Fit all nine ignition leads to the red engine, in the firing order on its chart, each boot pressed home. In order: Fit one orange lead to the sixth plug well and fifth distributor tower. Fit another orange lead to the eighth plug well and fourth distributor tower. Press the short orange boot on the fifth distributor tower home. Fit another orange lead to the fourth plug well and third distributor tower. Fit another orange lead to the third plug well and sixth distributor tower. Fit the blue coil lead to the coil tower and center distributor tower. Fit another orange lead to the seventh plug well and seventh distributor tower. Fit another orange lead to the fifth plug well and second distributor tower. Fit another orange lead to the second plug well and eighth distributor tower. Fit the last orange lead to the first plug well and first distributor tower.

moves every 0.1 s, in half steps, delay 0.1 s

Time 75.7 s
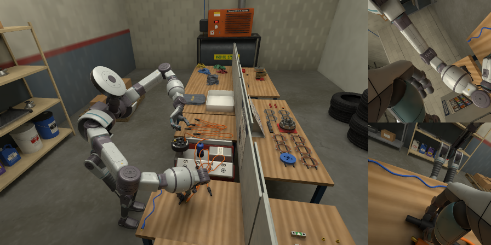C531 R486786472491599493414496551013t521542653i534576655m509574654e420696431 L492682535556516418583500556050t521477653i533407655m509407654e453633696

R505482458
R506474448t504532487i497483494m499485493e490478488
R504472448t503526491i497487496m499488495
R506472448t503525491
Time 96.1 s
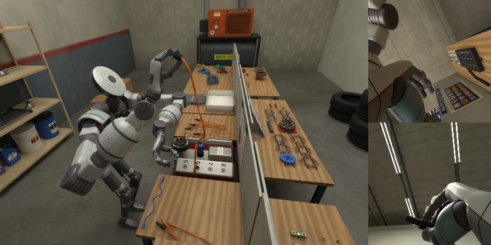C531 R491554462580474554479403486012t522542653i535576655m510573654e375667406 L477683452575515436565500576050t521477653i533407655m509407654e484671615

hold
hold
hold
hold
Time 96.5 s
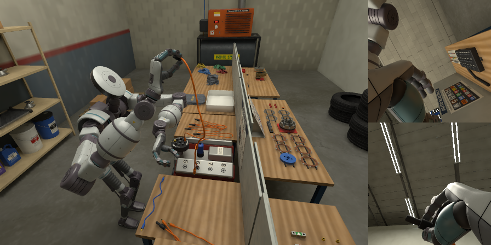C531 R491554462580474554479403486012t522542653i535576655m510573654e375667406 L477683452575515436565500576050t521477653i533407655m509407654e484671615

hold
hold
hold
hold
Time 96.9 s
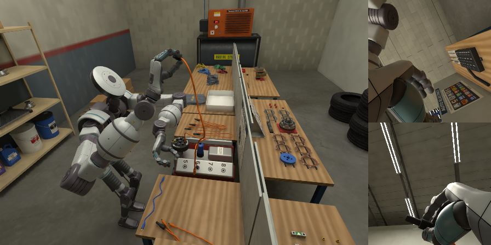C531 R491554462580474554479403486012t522542653i535576655m510573654e375667406 L477683452575515436565500576050t521477653i533407655m509407654e484671615

hold
hold
hold
hold
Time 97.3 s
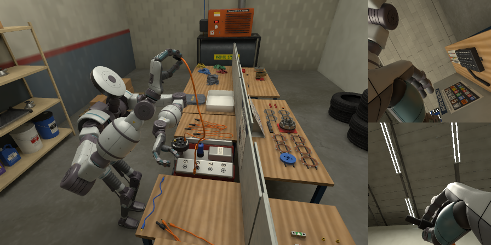C531 R491554462580474554479403486012t522542653i535576655m510573654e375667406 L477683452575515436565500576050t521477653i533407655m509407654e484671615

hold
hold
hold
hold
